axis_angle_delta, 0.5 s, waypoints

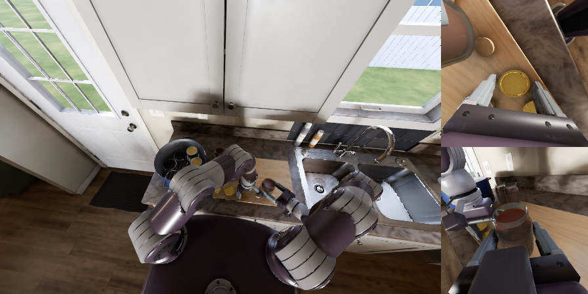R 384 -225 115, 68 69 -26, 71 -71 -1, 75. L 374 -91 35, 0 0 -100, -68 73 0, 76. Base. Camera 19 6 903, 62 8 -78, 12 -99 0

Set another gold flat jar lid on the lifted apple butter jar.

right position: 0.0 0.0 0.1; rotation: 0.70 -0.72 -0.02 0.4; gripper: 5.0
left position: 0.0 0.0 0.0; rotation: 0.18 -0.98 0.05 0.5; gripper: 5.0
base: 0.0 0.0 0.0
